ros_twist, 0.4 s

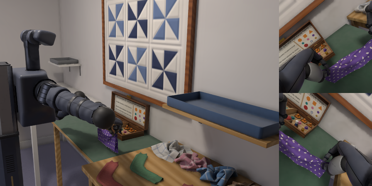R 421 -202 124, 9 10 -99, 99 6 9, 0, tips 15 39 124, 16 53 125, 7 44 65, -10 43 58, -22 41 53. L 428 -15 128, 8 -11 -99, -99 12 -10, 0, tips 16 -40 123, 17 -54 124, 6 -45 63, -10 -43 56, -22 -41 51. Base. Camera -282 -1462 705, 55 80 -23, 82 -57 1

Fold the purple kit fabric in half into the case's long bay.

right_twist: {linear: {x: 0.037, y: 0.035, z: 0.058}, angular: {x: 0.01, y: -0.08, z: 0.01}}
right_gripper: {position: 0.000}
right_thumb: {thumb_x: 0.000, thumb_y: 0.000, thumb_z: 0.000}
right_index: {index_x: 0.000, index_y: 0.000, index_z: 0.000}
right_middle: {middle_x: 0.000, middle_y: 0.000, middle_z: 0.000}
right_ring: {ring_x: 0.000, ring_y: 0.000, ring_z: 0.000}
right_little: {little_x: 0.000, little_y: 0.000, little_z: 0.000}
left_twist: {linear: {x: 0.034, y: 0.033, z: 0.058}, angular: {x: -0.02, y: -0.09, z: 0.01}}
left_gripper: {position: 0.000}
left_thumb: {thumb_x: 0.000, thumb_y: 0.000, thumb_z: 0.000}
left_index: {index_x: 0.000, index_y: 0.000, index_z: 0.000}
left_middle: {middle_x: 0.000, middle_y: 0.000, middle_z: 0.000}
left_ring: {ring_x: 0.000, ring_y: 0.000, ring_z: 0.000}
left_little: {little_x: 0.000, little_y: 0.000, little_z: 0.000}
cmd_vel: {linear: {x: 0.000, y: 0.000}, angular: {z: 0.000}}
